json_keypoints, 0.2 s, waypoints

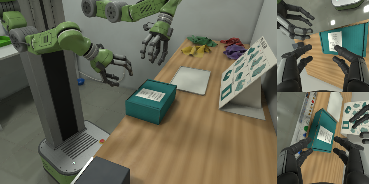R 511 -23 974, 37 62 -69, 62 39 68, 59, tips 18 -38 146, 18 38 147, -18 38 147, -18 -38 146. L 581 79 1035, 1 -50 -87, 2 87 -50, 59, tips 18 38 147, 18 -37 146, -18 -38 146, -18 37 147. Base. Camera 990 -545 1317, -52 68 -51, 79 61 2
{"right": {"points": [466.5, -97.0, 1057.5, 486.0, -38.1, 947.5, 535.3, -7.4, 1001.1], "thumb": [18.4, -37.6, 146.0], "index": [18.4, 37.5, 146.7], "middle": [-18.4, 37.8, 146.6], "ring": [-18.4, -38.2, 146.4]}, "left": {"points": [579.5, 138.9, 1139.5, 582.1, 113.6, 1015.7, 580.1, 44.7, 1055.1], "thumb": [18.4, 38.0, 146.6], "index": [18.4, -37.4, 146.4], "middle": [-18.4, -37.7, 146.5], "ring": [-18.4, 37.5, 146.8]}, "base": [0.0, 0.0, 0.000]}

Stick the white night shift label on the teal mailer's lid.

{"right": {"points": [470.4, -116.2, 1081.0, 489.3, -57.4, 970.6, 539.3, -26.3, 1024.7], "index": [18.4, 38.6, 146.8], "middle": [-18.4, 38.8, 146.8], "ring": [-18.4, -37.7, 146.1]}, "left": {"points": [578.9, 138.8, 1139.8, 581.6, 113.7, 1015.9, 579.6, 44.5, 1055.5], "thumb": [18.4, 38.2, 146.6], "index": [18.4, -37.7, 146.4], "middle": [-18.4, -37.6, 146.4], "ring": [-18.4, 37.4, 146.8]}, "base": [0.1, 0.0, 0.000]}
